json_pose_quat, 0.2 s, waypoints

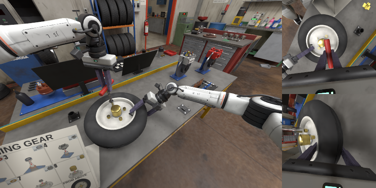R 497 18 877, -9 70 -71, 9 -71 -70, 94. L 524 171 1062, -2 2 -100, 24 97 2, 21. Base. Head 0 43. Camera 153 0 1366, 73 0 -68, 0 -100 0
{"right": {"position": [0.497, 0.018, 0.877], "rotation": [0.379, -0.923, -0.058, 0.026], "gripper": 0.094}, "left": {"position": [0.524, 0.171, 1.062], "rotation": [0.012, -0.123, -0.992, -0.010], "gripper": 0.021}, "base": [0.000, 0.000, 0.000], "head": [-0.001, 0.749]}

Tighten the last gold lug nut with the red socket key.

{"right": {"rotation": [0.379, -0.923, -0.058, 0.025], "gripper": 0.084}, "left": {"position": [0.523, 0.171, 1.061], "gripper": 0.000}}
